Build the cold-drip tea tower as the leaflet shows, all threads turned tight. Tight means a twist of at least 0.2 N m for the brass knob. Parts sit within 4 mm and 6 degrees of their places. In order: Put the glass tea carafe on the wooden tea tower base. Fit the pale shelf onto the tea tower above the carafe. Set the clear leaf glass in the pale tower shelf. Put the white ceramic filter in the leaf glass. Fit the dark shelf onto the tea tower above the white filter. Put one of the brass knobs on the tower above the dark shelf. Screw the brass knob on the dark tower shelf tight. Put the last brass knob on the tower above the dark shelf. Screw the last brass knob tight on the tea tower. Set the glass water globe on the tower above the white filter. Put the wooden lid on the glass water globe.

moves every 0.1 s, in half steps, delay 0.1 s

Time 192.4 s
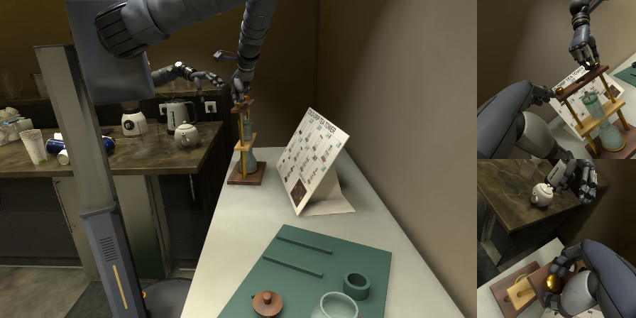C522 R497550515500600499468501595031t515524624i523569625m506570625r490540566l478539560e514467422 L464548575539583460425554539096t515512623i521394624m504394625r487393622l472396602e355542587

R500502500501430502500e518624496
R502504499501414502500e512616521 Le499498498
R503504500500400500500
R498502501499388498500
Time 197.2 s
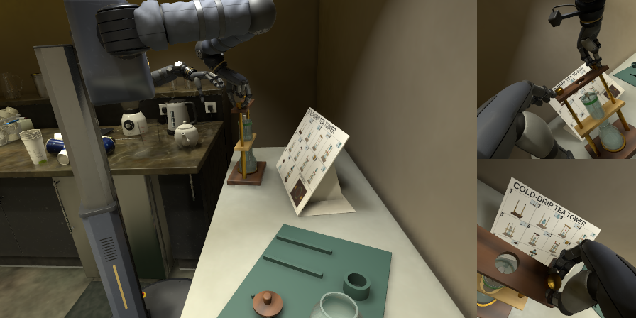C522 R497551514500600501595500468018t514530624i524563625m506562624r490543556l478542551e514483455 L464548575539583460425554539096t515512623i521394624m504394625r487393622l472396602e355542587

R501504502498572501500t503514496i499492498m500495498e477462546
R501502502498544501500t501504499i500498499m500499499e484472528
R501500502t500499500i500501500m500501500
Rt500498500i500502500m500502500
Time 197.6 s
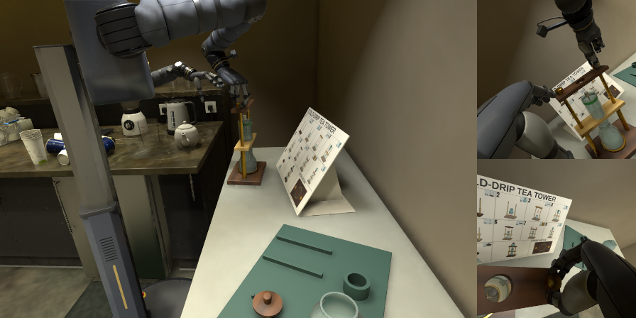C522 R497551515501600501574500433020t513529624i524563625m506563624r490543556l478542551e509476465 L464548575539583460425554539096t515512623i521394624m504394625r487393622l472396602e355541587

Rt501497500i500503500m500503500
Rt501497500i500504500m500504500
Rt501497500
Ri500503500r500499501l500499501
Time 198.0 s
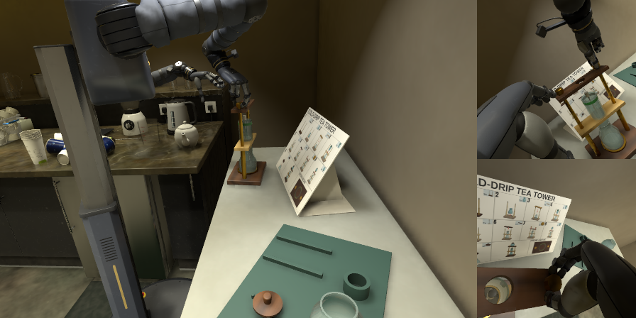C522 R497550515501600501574500433027t513525624i524567625m506567625r490543556l478542551e509475465 L464548575539583460425554539096t515512623i521394624m504394625r487393622l472396602e355541587

Rt501499500m500501500r500499502l501497503e505518496
Rm500501500r500498506l500498505e510534490
R502502499500496500500r500499504e510538487
R503502498500458500500r500497504l500500502e511520476
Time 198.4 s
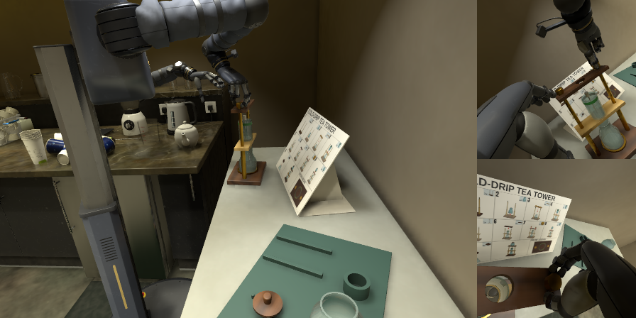C522 R497550515500600501574500433030t514524624i524569625m506569625r490541560l478539555e510479464 L464548575539583460425554539096t515512623i521394624m504394625r487393622l472396602e355541587

R502502499500412500500m500501500r500498503l501500502
R499502498500388500500r500499503
R498500497500384500500e516464424
R500500497500384500500l500500502
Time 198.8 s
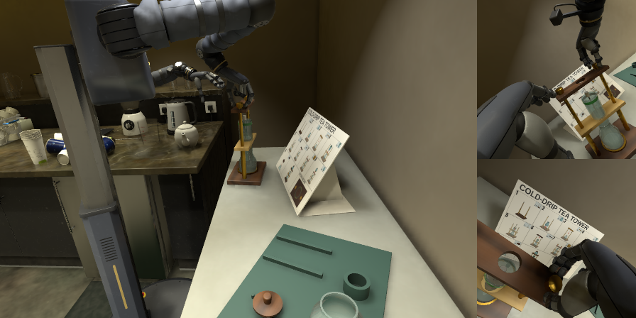C522 R497551515500600500600500492031t514524624i524569625m506570625r490539564l479539557e513479455 L464548575539583460425554539096t515512623i521394624m504394625r487393622l472396602e355542587

R502502499500384500500r500501501e513472393
R502502499500384500500r500501501l500500502
R500502500501386502500r500501501e499480392
R499502498501396502500
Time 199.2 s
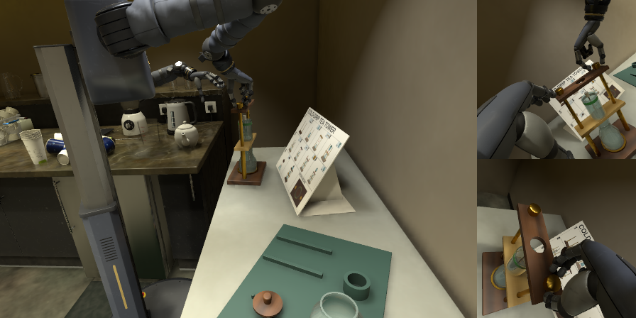C522 R497550515500600499571501571031t514524624i524569625m506570625r490540565l479539559e516473434 L465548575539583460425554539096t515512623i521394624m504394625r487393622l472396602e355541587

R499502498501408502500r500500501e488464449
R500502500501420502500
R502500503501438502500
R502500503501454502500
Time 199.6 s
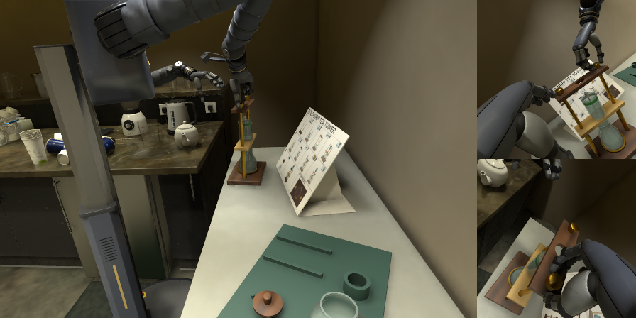C522 R497551514500600499512501599031t514524624i524569625m506570625r490540566l479539560e514466422 L464548574539583460425554539096t515512623i521394624m504394625r487393622l472396602e355541587

R504500502500460500500e493474513
R504502502502460499500e505518493
R502502499502460499500e516562475
R500504497500454500500e520590467
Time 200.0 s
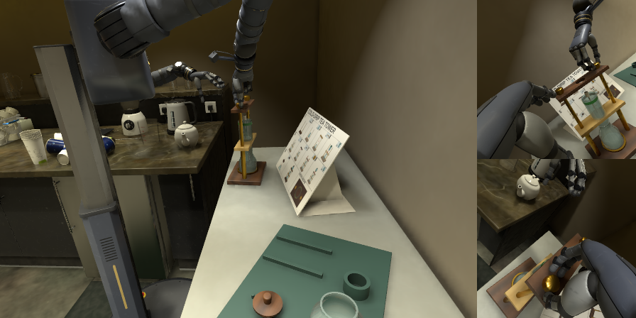C522 R497550515500600500482500598031t514524624i524569625m506570625r490540566l479539560e513462424 L464548575539583460425554539096t515512623i521394624m504394625r487393622l472396602e355541587

R500502497500440500500e518614481
R499502498500426500500e513620494
R500502500500416500500
R501504502500402500500
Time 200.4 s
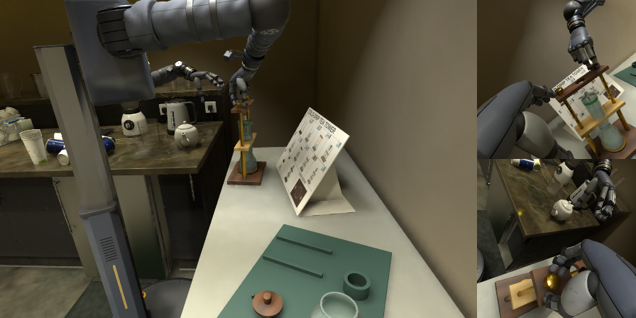C522 R497550514500600500439500579031t514524624i524569625m506570625r490540566l479539560e516485419 L465548574539583460425554539096t515512623i521394624m504394625r487393622l472396602e355542587

R500502503500388500500
R498502501500382500500e499516605
R498502501499382498500t501506500i500496500m500495500
R498502501499384498500t501509500m500491500e486494608
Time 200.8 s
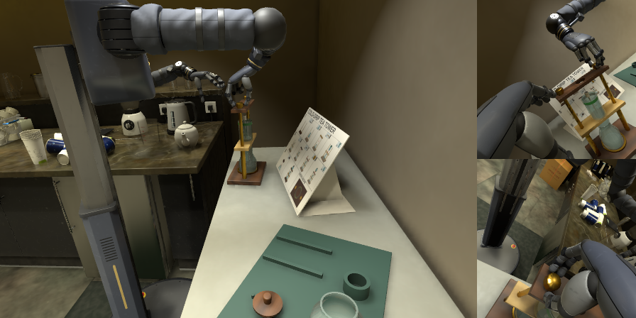C522 R497550515499600500400499509031t514524624i524569625m506570625r490540566l479539560e517494436 L465548575539583460425554539096t515512623i521394624m504394625r487393622l472396602e355541587

R499502498499402498500t500503500i499495500m500496500
R500502500499446498500t500498500i499495500m500496500
R502502499t500501500i500499500m501500500
R502502496500498497500t500509498i499496499m500497499r500500498l500500498
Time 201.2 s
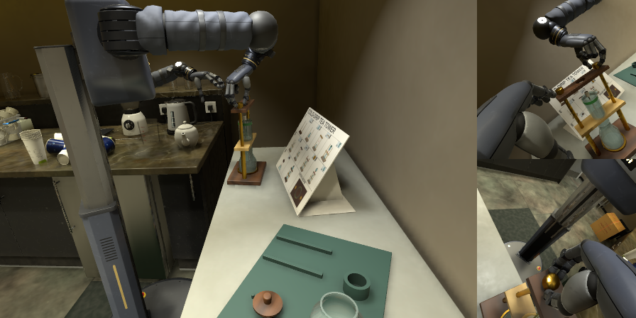C522 R497550515499600500411499454022t515527624i524565626m506563625r490540566l479539560e514494453 L464548575539583460425554539096t515512623i521394624m504394625r487393622l472396602e355542588

Rt501516496i499494498m500495498r500500497l501500497
R503502498499500498500t501516495i499493497m499493497r500500497
R502502499t502517495i499492497m500492497r500500497l501501497
Rt502518494i499491497m500491496r500500497
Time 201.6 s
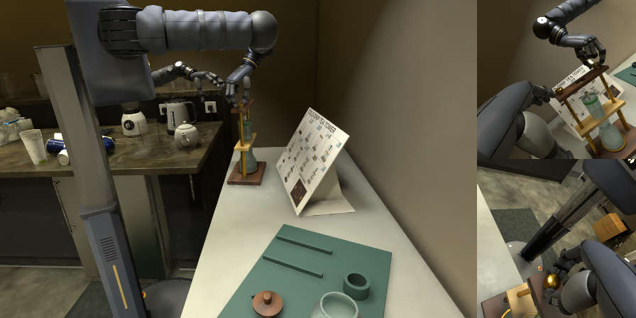C522 R497550515500600500411500454019t515530624i524565625m506563625r490540563l479539557e514493453 L464548575539583460425554539096t515512623i521394624m504394625r487393622l472396602e355542588

Rr500500497l500500498
Rr500500497l500500498
R502500499500502500500t502519494i498491497l500500498
R502502499500528500500r500501497l500501498
